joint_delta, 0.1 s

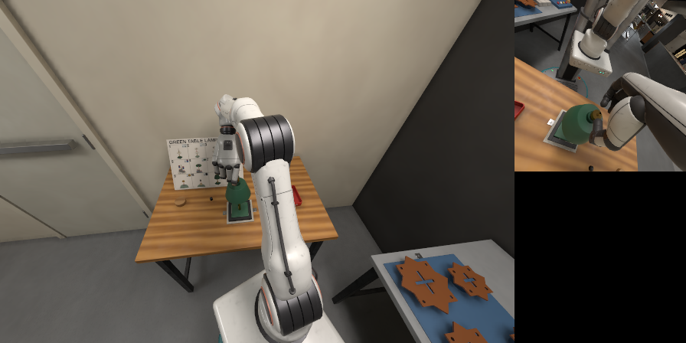R joints 10 27 81 -40 136 145, 526 -61 259, 1 2 -100, -89 46 0, 18, tips 24 39 154, 24 95 156, 8 61 105, -14 57 93, -30 56 84. Torso joints 485. Camera 14 115 797, 64 -36 -68, -49 -87 0

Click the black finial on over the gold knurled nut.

R465503490396545361501t500500500i500500500m500500500r500500500l500500499
